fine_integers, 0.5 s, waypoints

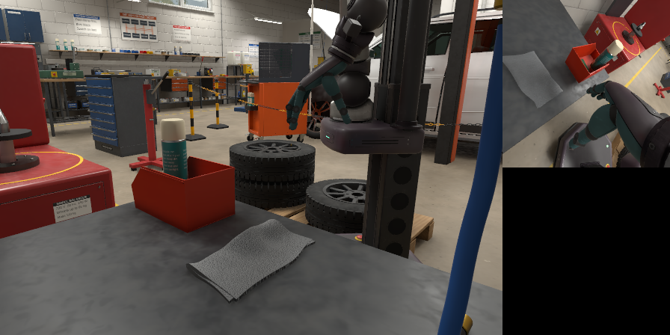R 261 421 245, -13 6 -99, 94 -32 -14, 96, tips 15 -12 123, 21 106 124, 4 107 126, -13 107 122, -28 104 102. Camera 430 1182 346, -3 -97 -26, -100 3 0
26064,42094,24472,-24526,-17541,1138,9600,1499,-1197,12308,2104,10592,12414,407,10661,12553,-1295,10674,12165,-2792,10441,10219

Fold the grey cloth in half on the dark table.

23352,40457,25154,-24322,-18019,1191,9600,1505,-1204,12323,2098,10578,12435,412,10682,12550,-1288,10670,12169,-2821,10445,10213
